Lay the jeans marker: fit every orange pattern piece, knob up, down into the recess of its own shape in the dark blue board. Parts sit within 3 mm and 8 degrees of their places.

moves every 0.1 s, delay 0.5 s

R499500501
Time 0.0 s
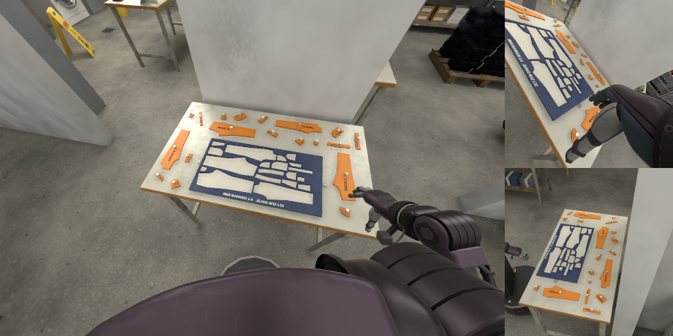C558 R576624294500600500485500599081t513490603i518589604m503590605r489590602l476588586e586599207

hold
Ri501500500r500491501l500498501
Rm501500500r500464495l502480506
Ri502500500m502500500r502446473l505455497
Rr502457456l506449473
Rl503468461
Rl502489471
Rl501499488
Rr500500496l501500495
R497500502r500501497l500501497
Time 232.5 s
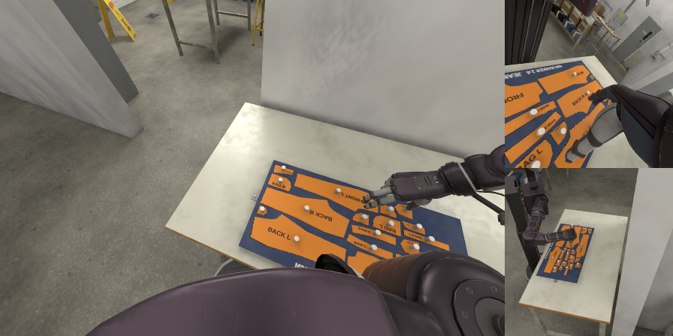C558 R582603290500600500400500510081t513490603i520589604m506590605r492534555l482533549e615550227

hold
hold
hold
hold
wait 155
done
